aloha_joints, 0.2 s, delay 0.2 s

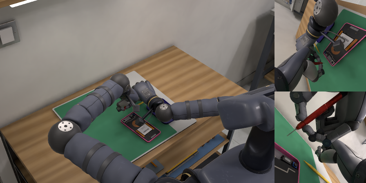R joints 70 12 -92 79 -20 -60 83, 718 37 835, 77 -5 -64, 62 31 72, 0, tips 35 65 102, 21 42 64, 5 40 64, -10 38 59, -22 38 55. L joints 97 37 -100 91 86 -54 -23, 616 132 854, 27 31 -91, -32 92 22, 0, tips 18 -36 107, 18 -57 108, 6 -45 64, -10 -42 56, -22 -42 51. Torso joints 560. Base. Camera -283 470 1796, 69 -31 -66, -39 -92 2
[1.696, 0.644, -1.753, 1.589, 1.496, -0.950, -0.396, 0.00, 0.018, -0.036, 0.107, 0.018, -0.057, 0.108, 0.006, -0.045, 0.064, -0.010, -0.042, 0.056, -0.022, -0.042, 0.051, 1.213, 0.217, -1.600, 1.377, -0.340, -1.040, 1.455, 0.00, 0.035, 0.065, 0.102, 0.021, 0.042, 0.064, 0.005, 0.040, 0.064, -0.010, 0.038, 0.059, -0.022, 0.038, 0.055, 0.560, 0.000, 0.000, 0.000]

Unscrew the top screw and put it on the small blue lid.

[1.666, 0.597, -1.693, 1.446, 1.788, -1.074, -0.814, 0.00, 0.019, -0.045, 0.103, 0.019, -0.051, 0.105, 0.007, -0.045, 0.064, -0.011, -0.042, 0.056, -0.022, -0.042, 0.051, 1.216, 0.218, -1.599, 1.379, -0.337, -1.040, 1.452, 0.00, 0.034, 0.065, 0.102, 0.021, 0.042, 0.065, 0.005, 0.040, 0.064, -0.010, 0.038, 0.059, -0.022, 0.037, 0.055, 0.559, 0.000, 0.000, 0.000]
